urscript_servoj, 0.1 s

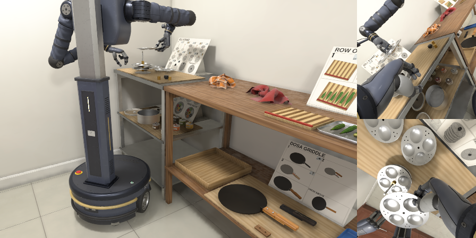R joints 85 41 -90 81 113 -91 79, 496 -147 1048, -68 58 -45, 36 -28 -89, 0, tips 13 43 123, 21 55 125, 3 54 124, -10 43 56, -22 42 51. L joints -7 27 -20 136 57 -68 -35, 318 40 943, 10 -33 -94, -27 90 -34, 22, tips 15 -28 125, 24 -65 125, 6 -64 125, -10 -40 66, -22 -39 60. Torso joints 768. Base. Camera -1332 -841 1168, 91 26 -33, 28 -96 2
servoj([1.4904, 0.7116, -1.5638, 1.4137, 1.9672, -1.5822, 1.3847]) # right
rq_move(255) # right
set_thumb([0.013, 0.043, 0.123]) # right
set_index([0.021, 0.055, 0.125]) # right
set_middle([0.003, 0.054, 0.124]) # right
set_ring([-0.010, 0.043, 0.056]) # right
set_little([-0.022, 0.042, 0.051]) # right
servoj([-0.1276, 0.4719, -0.3577, 2.3659, 0.9961, -1.1888, -0.6087]) # left
rq_move(198) # left
set_thumb([0.015, -0.028, 0.125]) # left
set_index([0.024, -0.065, 0.125]) # left
set_middle([0.006, -0.064, 0.125]) # left
set_ring([-0.010, -0.040, 0.066]) # left
set_little([-0.022, -0.039, 0.060]) # left
set_torso([0.768])
set_base([0.000, 0.000, 0.0000])

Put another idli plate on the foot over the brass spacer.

servoj([1.4827, 0.6338, -1.5501, 1.3387, 1.9575, -1.5636, 1.3782]) # right
set_thumb([0.018, 0.077, 0.103]) # right
set_index([0.019, 0.034, 0.115]) # right
set_middle([0.005, 0.039, 0.116]) # right
set_ring([-0.011, 0.043, 0.056]) # right
set_little([-0.021, 0.041, 0.052]) # right
servoj([-0.1280, 0.4721, -0.3582, 2.3666, 0.9952, -1.1882, -0.6081]) # left
set_index([0.024, -0.065, 0.126]) # left
set_middle([0.006, -0.065, 0.126]) # left
set_little([-0.021, -0.039, 0.060]) # left
set_base([0.000, 0.000, 0.0003])
